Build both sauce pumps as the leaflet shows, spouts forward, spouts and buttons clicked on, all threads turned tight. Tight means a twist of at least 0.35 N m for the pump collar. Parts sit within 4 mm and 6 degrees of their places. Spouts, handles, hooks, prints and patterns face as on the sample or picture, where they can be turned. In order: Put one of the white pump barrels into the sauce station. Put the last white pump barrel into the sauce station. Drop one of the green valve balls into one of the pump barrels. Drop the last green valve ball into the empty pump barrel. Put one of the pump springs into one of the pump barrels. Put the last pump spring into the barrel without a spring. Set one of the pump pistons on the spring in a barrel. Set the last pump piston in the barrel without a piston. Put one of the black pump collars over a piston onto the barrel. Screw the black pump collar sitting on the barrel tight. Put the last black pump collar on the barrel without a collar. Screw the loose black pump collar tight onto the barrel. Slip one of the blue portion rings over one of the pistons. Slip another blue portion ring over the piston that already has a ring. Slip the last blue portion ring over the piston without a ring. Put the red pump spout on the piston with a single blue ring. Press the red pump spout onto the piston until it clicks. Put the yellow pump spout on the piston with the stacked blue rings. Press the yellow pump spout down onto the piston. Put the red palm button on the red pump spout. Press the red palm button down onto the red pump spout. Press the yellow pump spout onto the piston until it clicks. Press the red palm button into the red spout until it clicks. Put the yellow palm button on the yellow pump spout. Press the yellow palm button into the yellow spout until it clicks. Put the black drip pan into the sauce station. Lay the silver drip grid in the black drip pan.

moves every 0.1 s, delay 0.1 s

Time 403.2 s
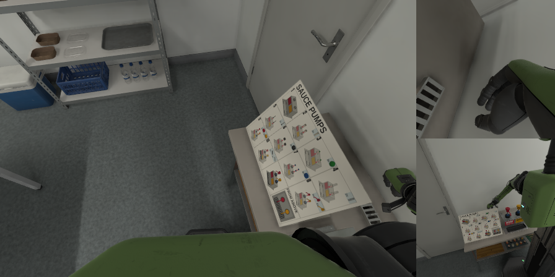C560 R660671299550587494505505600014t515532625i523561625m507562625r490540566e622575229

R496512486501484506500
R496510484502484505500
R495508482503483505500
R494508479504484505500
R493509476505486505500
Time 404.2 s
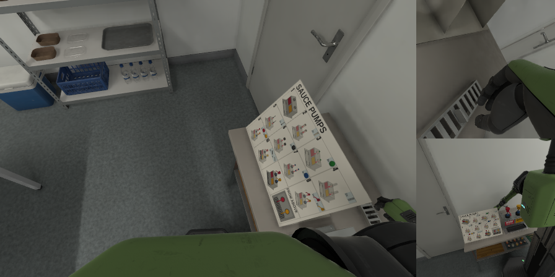C560 R654684282532592524461490591014t515532625i523561625m507562625r490540566e615587220

hold
hold
hold
hold
R500504500499504500500
R499508500499507501500
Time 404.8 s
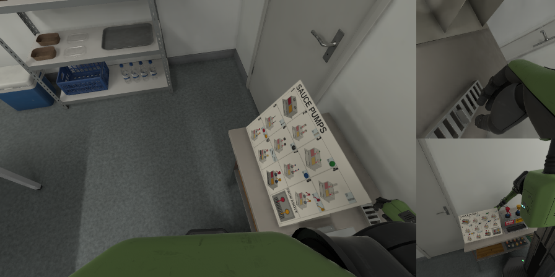C560 R654685282532592523461490591014t515532625i523561625m507562625r490540566e615587220

R498512500500509501500
R499514500500510500500
R500514500500509500500
R500511501500507500500
R500509500500506500500
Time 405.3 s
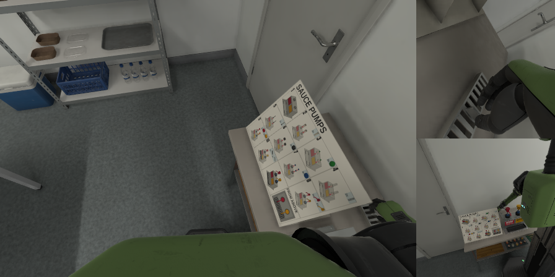C560 R654691282534592517476491597014t515532625i523561625m507562625r490540566e612593219

R500507501500504500500
R499505500
R499502500500501500500
R500500500
hold
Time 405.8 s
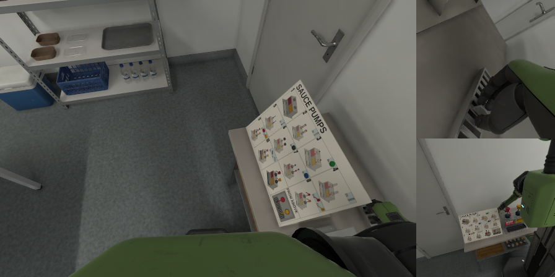C560 R654694282536592515483491598014t515532625i523561625m507562625r490540566e610596219

hold
hold
R501499500
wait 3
Rt500506500i500495500m500495500
hold
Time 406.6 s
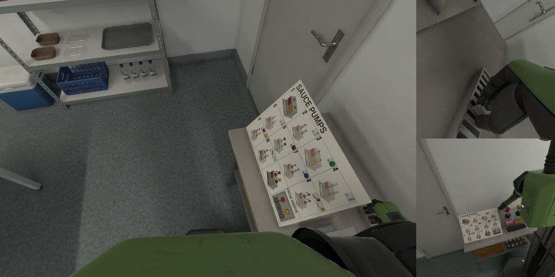C560 R655694282536592515483491598012t515533625i523560626m507561625r490540566e610596220

Rt500506500i500495500m500495500
Rt500505500i500494500m500495500
Rt500505500i500495500m500495500
Rt500502499i500499499m500499499
Rt502518492i498492496m499493495r500500499
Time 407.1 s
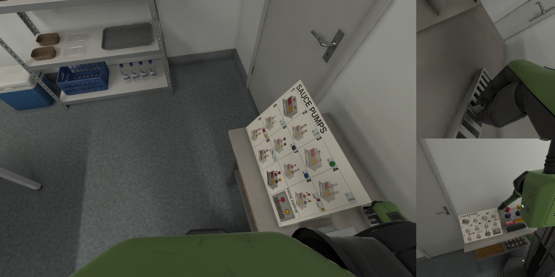C560 R655694282536592515483491598001t515538625i524555626m507555626r490540566e610596220

Rt505533482i496485492m498486491r500500497
Rt506541474i495479489m498480488
Rt506539476r500500497
Ri496478489r500500497
hold
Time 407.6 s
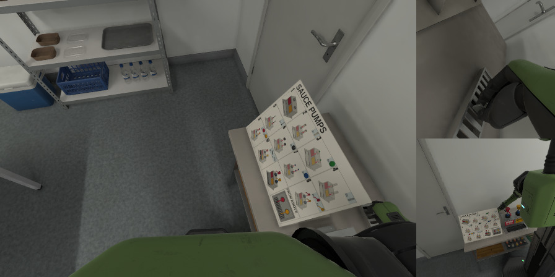C560 R654694281536592515483491598000t515542623i524554625m506554625r490540562e610596220

Rr500500497
R500499500
Rr500501497
hold
R500496500500498500500
R500491500500495499500r500501499
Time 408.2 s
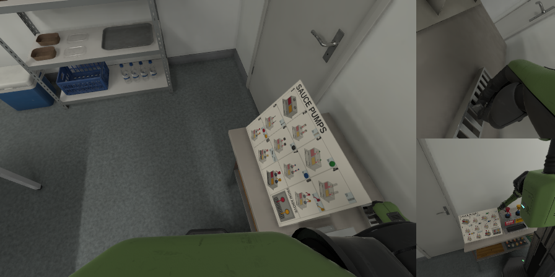C560 R654694281535592515482491598000t515542623i524554625m506555625r490541557e610595219

R500487500500492499500
R500485499500491500500
R498482499498490500500t506538477r500501499
R496481500493490498500
R492484500489494497500
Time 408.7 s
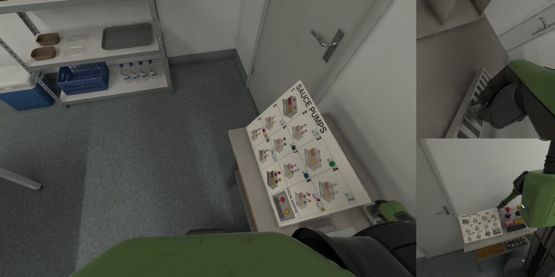C560 R654686281534592518467493594000t515542623i524554625m506555625r490542556e616585219

R486489499485499496500
R483491497484500494500
R482490495485498494500
R484491494488497495500
R488494494491497497500
